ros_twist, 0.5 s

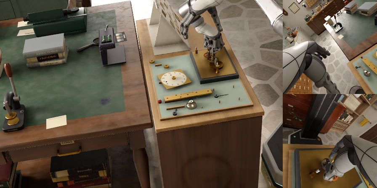R 508 -189 76, -3 2 -100, -77 64 4, 9, tips 17 33 122, 18 69 124, 7 47 78, -11 43 70. L 633 237 435, 0 0 -100, -100 0 0, 104, tips 9 10 133, 25 -112 135, 6 -113 135, -11 -113 131. Base. Camera 861 1533 1172, 1 -80 -60, -99 8 -13

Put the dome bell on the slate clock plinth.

right_twist: {linear: {x: -0.001, y: 0.000, z: 0.072}, angular: {x: 0.00, y: 0.00, z: 0.00}}
right_gripper: {position: 0.009}
right_thumb: {thumb_x: 0.000, thumb_y: 0.000, thumb_z: 0.000}
right_index: {index_x: 0.000, index_y: 0.000, index_z: 0.000}
right_middle: {middle_x: 0.000, middle_y: 0.000, middle_z: 0.000}
right_ring: {ring_x: 0.000, ring_y: 0.000, ring_z: 0.000}
left_twist: {linear: {x: 0.000, y: 0.000, z: 0.000}, angular: {x: 0.00, y: 0.00, z: 0.00}}
left_gripper: {position: 0.104}
left_thumb: {thumb_x: 0.000, thumb_y: 0.000, thumb_z: 0.000}
left_index: {index_x: 0.000, index_y: 0.000, index_z: 0.000}
left_middle: {middle_x: 0.000, middle_y: 0.000, middle_z: 0.000}
left_ring: {ring_x: 0.000, ring_y: 0.000, ring_z: 0.000}
cmd_vel: {linear: {x: 0.000, y: 0.000}, angular: {z: 0.000}}
